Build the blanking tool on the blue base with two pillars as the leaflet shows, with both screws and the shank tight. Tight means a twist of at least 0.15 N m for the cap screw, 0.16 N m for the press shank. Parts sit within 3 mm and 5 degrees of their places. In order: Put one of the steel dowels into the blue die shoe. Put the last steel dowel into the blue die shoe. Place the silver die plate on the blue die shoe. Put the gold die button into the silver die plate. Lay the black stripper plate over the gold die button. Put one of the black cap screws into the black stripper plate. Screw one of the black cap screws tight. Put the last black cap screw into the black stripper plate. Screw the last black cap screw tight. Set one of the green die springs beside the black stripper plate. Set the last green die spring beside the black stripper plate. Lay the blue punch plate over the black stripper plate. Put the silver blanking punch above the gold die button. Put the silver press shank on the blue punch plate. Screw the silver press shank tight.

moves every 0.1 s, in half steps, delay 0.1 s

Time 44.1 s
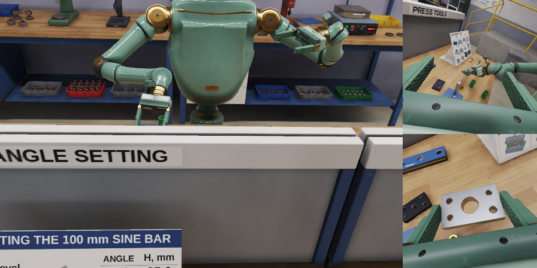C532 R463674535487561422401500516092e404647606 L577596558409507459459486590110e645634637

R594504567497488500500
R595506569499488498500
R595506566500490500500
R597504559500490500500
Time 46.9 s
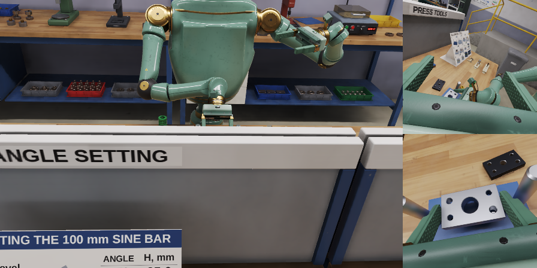C532 R521685537504561421400500495092e449660592 L577596558409507459459486590110e645634637

R498518501
R501526502
R500528503
R498526504
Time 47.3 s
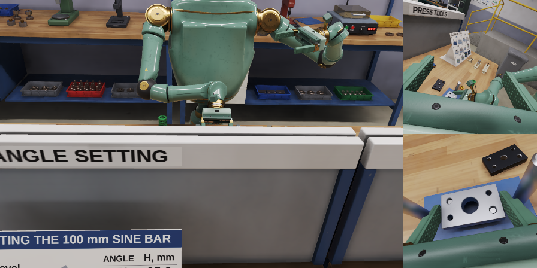C532 R521690537504561421400500495092e448661592 L577596558409507459459486590110e645634637

R500516503
hold
hold
hold
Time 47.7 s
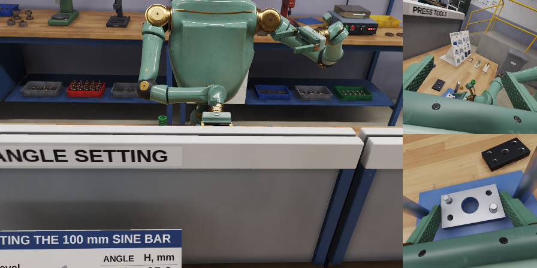C532 R521693537504561421400500495092e448661593 L577596558409507459459486590110e645634637

R500498500
hold
hold
hold
hold
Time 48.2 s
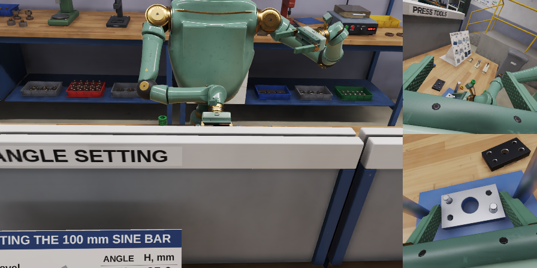C532 R521693537504561421400500495092e448661592 L577596558409507459459486590110e645634637

hold
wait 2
R500500500500500500510
R500500500500500500506
hold
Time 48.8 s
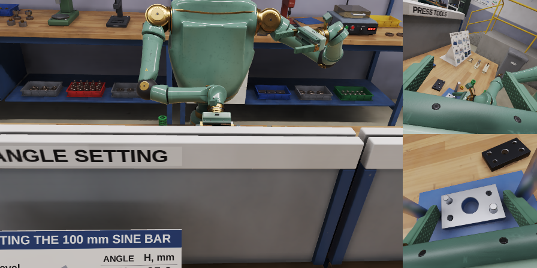C532 R521693537504561421400500495097e448661592 L577596558409507459459486590110e645634637

hold
R498496504
R498490510
R497478518
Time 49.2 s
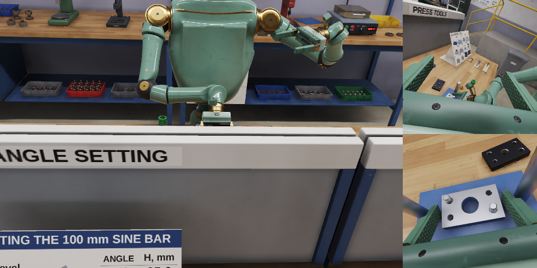C532 R521692538504561421400500495098e448661593 L577596558409507459459486590110e645634637

R497458539
R490448556
R468462561502500499500
R439482549503500500500
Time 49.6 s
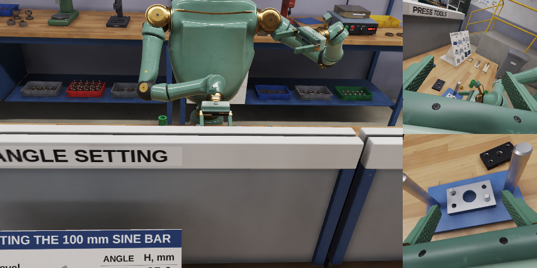C532 R518683548504562421400500495098e445665598 L577596559409507459459486590110e645634637

R415502514504500502500
R399514481504500502476
R396518465506500500500
R394518462506498500470
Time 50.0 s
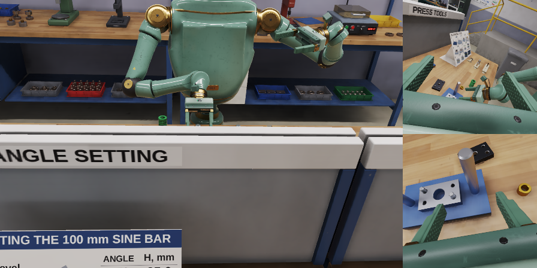C532 R498685547505564424400500494074e425660600 L577596558409507459459486590110e645634637

R397518462504498499500
R404522464504500499500
R428528474503500500500
R454530484
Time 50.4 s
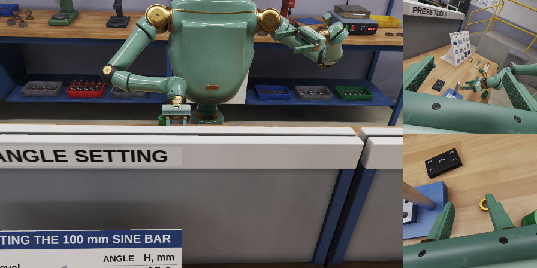C532 R478690539506566425400501493050e407649603 L577596558409507459459486590110e645634637

R478518493501500502500
hold
R498500501
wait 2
R500502500
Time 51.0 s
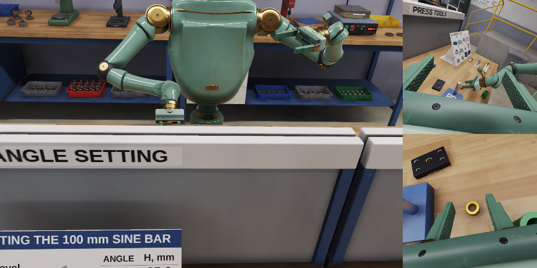C532 R475693538505567426400500493050e405648604 L577596558409507459459486590110e645634637

R502514496
R502526493
R501528492
R499524493
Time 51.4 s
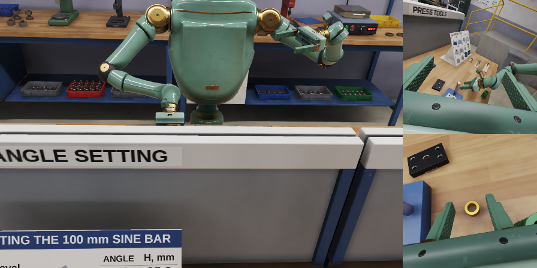C532 R476698537505567426400500493050e407649604 L577596558409507459459486590110e645634637

R500514497
hold
hold
R500498500500498500460
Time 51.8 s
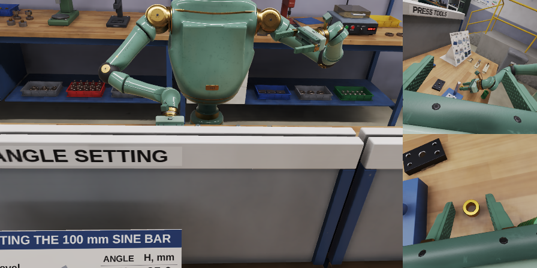C532 R476699536505567426400500493050e407649604 L577596558409507459459486590110e645634637

R500498500500498500460
R500498500500500500464
hold
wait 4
R500488500
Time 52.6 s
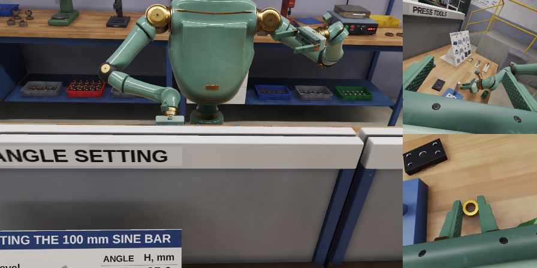C532 R476699536506567426400500493025e407649604 L577596558409507459459486590110e645634637

R501474502
R512454508500498500500e497486487
R527440516500494500500
R553448528500490500500
